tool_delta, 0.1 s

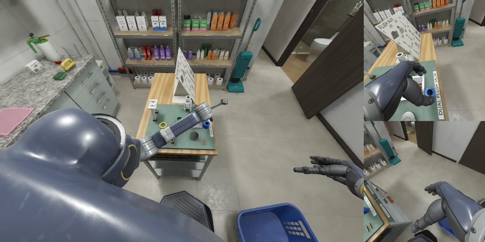R 426 425 128, -39 80 45, 90 23 37, 96, tips 15 -12 123, 21 106 124, 4 106 125, -13 107 122, -28 104 102. L 161 578 477, 41 91 11, 26 0 -97, 68, tips 15 -5 124, 24 -88 126, 6 -88 125, -10 -40 66, -21 -39 59. Head 32 53. Camera 726, -1 80 60, 100 1 0

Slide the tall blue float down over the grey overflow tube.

R500500500500500500500 L483500534498502505501t500500500i500500500m500500500r500500500l500500500
